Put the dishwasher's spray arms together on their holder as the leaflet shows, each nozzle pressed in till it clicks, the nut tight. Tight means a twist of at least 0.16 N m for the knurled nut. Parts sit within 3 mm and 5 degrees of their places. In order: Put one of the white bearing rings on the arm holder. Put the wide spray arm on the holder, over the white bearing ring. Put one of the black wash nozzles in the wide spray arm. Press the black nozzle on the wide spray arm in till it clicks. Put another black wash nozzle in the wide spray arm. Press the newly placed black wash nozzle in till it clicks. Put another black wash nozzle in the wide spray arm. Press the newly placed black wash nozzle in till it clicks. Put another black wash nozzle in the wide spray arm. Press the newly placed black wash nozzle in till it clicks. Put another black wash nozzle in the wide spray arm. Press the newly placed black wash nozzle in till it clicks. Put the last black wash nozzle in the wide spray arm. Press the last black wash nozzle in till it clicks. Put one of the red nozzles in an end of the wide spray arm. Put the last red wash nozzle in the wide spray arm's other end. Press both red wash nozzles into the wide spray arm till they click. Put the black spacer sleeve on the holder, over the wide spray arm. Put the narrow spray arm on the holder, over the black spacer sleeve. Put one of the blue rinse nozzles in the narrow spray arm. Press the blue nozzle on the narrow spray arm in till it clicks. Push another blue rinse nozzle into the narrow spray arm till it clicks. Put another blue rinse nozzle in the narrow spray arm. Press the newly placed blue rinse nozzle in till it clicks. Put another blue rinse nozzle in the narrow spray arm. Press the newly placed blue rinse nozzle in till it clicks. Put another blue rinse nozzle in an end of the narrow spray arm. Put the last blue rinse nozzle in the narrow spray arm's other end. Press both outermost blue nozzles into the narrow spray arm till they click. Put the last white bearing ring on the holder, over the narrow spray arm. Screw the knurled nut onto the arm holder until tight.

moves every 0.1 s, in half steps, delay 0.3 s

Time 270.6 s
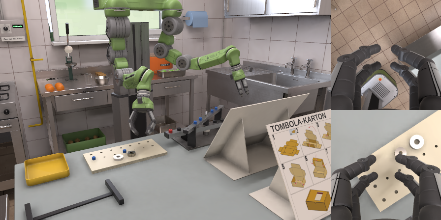C518 R472616520496587451400500508033t518476647i518525646m482525646r482476647e444575621 L620607653534594496491499400017t518516646i518483647m482484647r482517647e532565690

R461528492
R480512497
R494504500500500500500
hold
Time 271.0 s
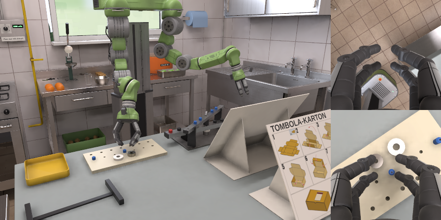C518 R456627515496587450400500509033t518476647i518525646m482525646r482476647e440578622 L620607652534594496491499400017t518516646i518483647m482484647r482517647e532565690

hold
hold
R499498502
hold
R501498502
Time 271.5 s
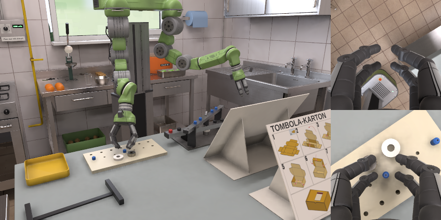C518 R454628515495587451400500509033t518476647i518525646m482525646r482476647e440578621 L620607653534594496491499400017t518516646i518483647m482484647r482517647e532565690

hold
R499498502
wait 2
R498508501t500506500i500495500m500496500r500505500 L507488514
R498516501 L516480531
R499516502t500506500i500495500m500496500r500506500 L530480551
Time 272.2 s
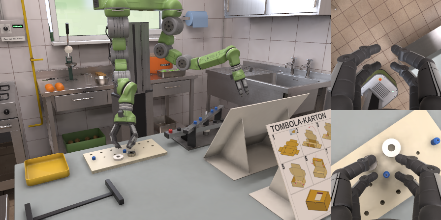C518 R454628515495587451400500509033t518476647i518525646m482525646r482476647e440578622 L620607653534594496491499400017t518516646i518483647m482484647r482517647e532565690

R499512502t500506500i500495500m500496500r500506500 L538488566
Rt500506500i500495500m500496500r500505500 L543498573
Rt500506500i500495500m500496500r500506500 L540508569
R499500502t500506500i500495500m500496500r500506500 L529514553
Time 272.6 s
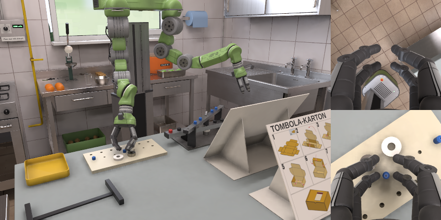C518 R454631515495587451400500509021t518482647i518520646m482521646r482481647e440578622 L625604660534594496491499400017t518516646i518483647m482484647r482517647e534564691

Rt500506500i500495500m500496500r500506500 L520510534
Rt500506499i500495500m500496500r500503499 L508506517
R498502501t500505500i500495500m500501500r500500499
Ri500495500r500500499 L498498501
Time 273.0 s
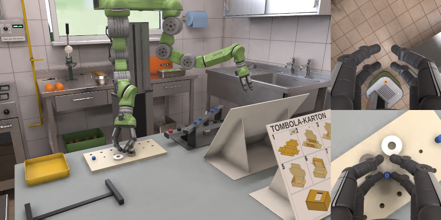C518 R455632515495587451400500509005t518491647i518513647m482516647r482488647e440578622 L633606673534594496491499400017t518516646i518483647m482484647r482517647e539564693

R498504499i500495500
Rt500501499i500498499m500499499r500501499
R498502501t500508496i500489495m500489497r500511496
Rt500505497i500495497m500494498r500505498
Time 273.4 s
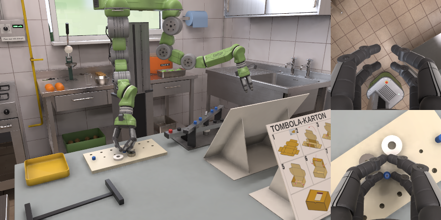C518 R454632515496587451400500509000t518495647i518509647m482517647r482488647e440579622 L634606674534594496491499400017t518516646i518483647m482484647r482517647e539564693

Rm500495499r500505499
Rt500503499
hold
Ri500496498 L498500499
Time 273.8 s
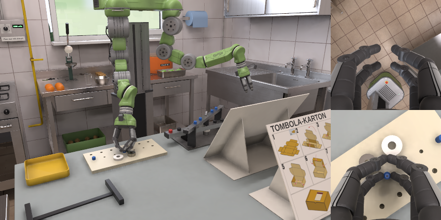C518 R454632515495587451400500509000t518496646i518509646m482516646r482489646e440579622 L634606674534594496491499400017t518516646i518483647m482484647r482517647e539564694

L498502499
Rt500503498
hold
hold
hold
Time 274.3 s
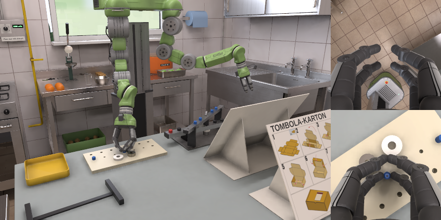C518 R454632515495587451400500509000t518496646i518509646m482516646r482489646e440579622 L634607674534594496491499400017t518516646i518483647m482484647r482517647e539564693

hold
R498500501t500502499
R498496501
R501480498
R508462494
R530446481
R553438473
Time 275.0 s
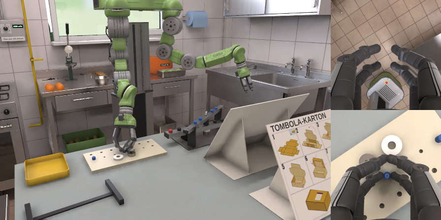C518 R454632515495587451400500509000t518496646i518509646m482516646r482488647e440578622 L634607674534594496491499400017t518516646i518483647m482484647r482517647e539564693

R572432472
R584434479500498500500
R593436492
R596440505
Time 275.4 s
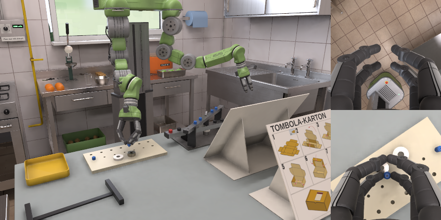C518 R465618510495587450400500509000t518496646i518509646m482516646r482488647e444574614 L633607674534594496491499400017t518516646i518483647m482484647r482517647e539564693

R599444518500498500500
R598452528
R598458535501498498500
R599462541501496498500
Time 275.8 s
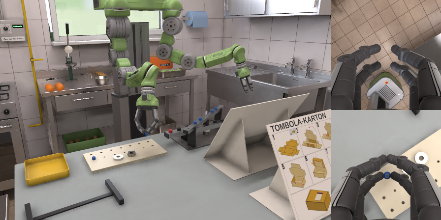C518 R483607510496587450400500508000t518496646i518509646m482516646r482488647e450570609 L634607673534594497491500400017t518516646i518483647m482484647r482517647e539564693

R597466547
R596470552500498500500e542474505
R594474558500498500500
R591476564i500497499
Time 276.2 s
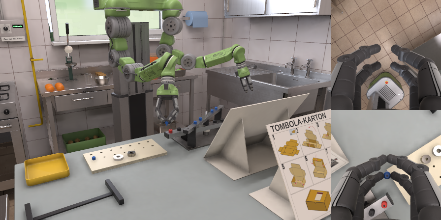C518 R507598519497587450400500506000t518496646i518509646m482516646r482488647e461565607 L634607674534594497491499400017t518516646i518483647m482484647r482517647e539564694

R588480567501498498500
R587484571501498498500
R584488574
R581490577500496500500
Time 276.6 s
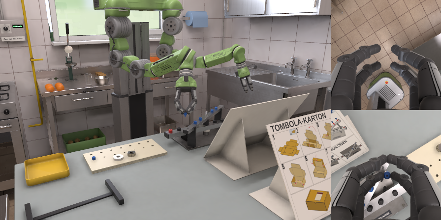C518 R525593530497586450400500505000t518496646i518509646m482516646r482488647e468561609 L634607674534594497491499400017t518516646i518483647m482484647r482517647e539564694

R578494579
R577496583
R572500586501498498500
R569502589
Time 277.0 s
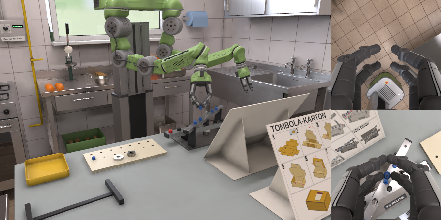C518 R543591546498586449400499503000t518496646i518509646m482516646r482488647e478558613 L634607674534594497491499400017t518516646i518483647m482484647r482517647e539564694

R565506592
R560508595502498499500
R555512597502496499500
R550516600
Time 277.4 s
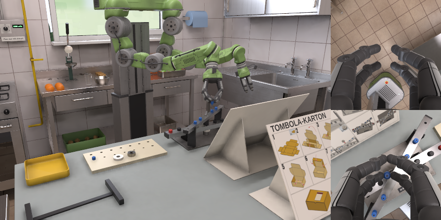C518 R561592567499586449400500502000t518496646i518509646m482516646r482488647e489554621 L634607674534594496491499400017t518516646i518483647m482484647r482517647e539564694

R543520603500498500500
R535524602
R525528602
R516530595
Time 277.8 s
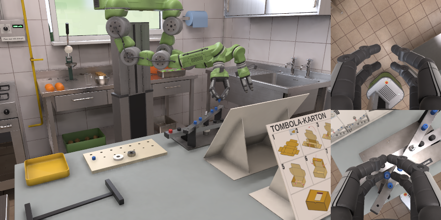C518 R572596588499586450400499501000t518496646i518509646m482516646r482488647e497551629 L634607674534594496491499400017t518516646i518483647m482484647r482517647e539564694

R509524575
R503516552
R497508526
L496498499
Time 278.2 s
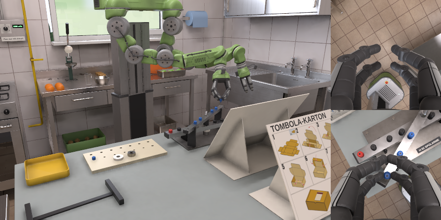C518 R577602608499586449400499501000t518496646i518509646m482516646r482488647e500551638 L634607674534594496491499400017t518516646i518483647m482484647r482517647e539564693

R496500499
hold
hold
hold
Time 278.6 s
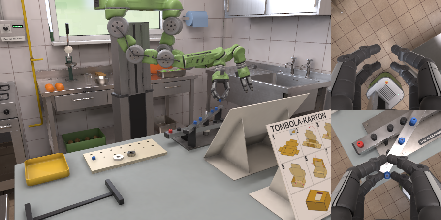C518 R577603611499586450400500500000t518496646i518509646m482516646r482488647e500552639 L634607674534594496491499400017t518516646i518483647m482484647r482517647e539564693

R497500489
R497504479
R497508479
R498508483
R497510489
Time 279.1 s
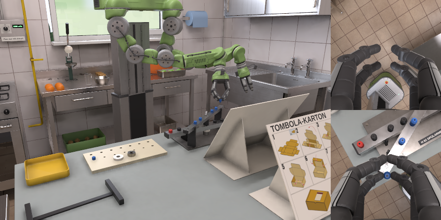C518 R577603609499587450400500500000t518496646i518509646m482516646r482488647e500552638 L634607674534594496491499400017t518516646i518483647m482484647r482517647e539564694

R497510497
R496508501
R496506501
R496506501
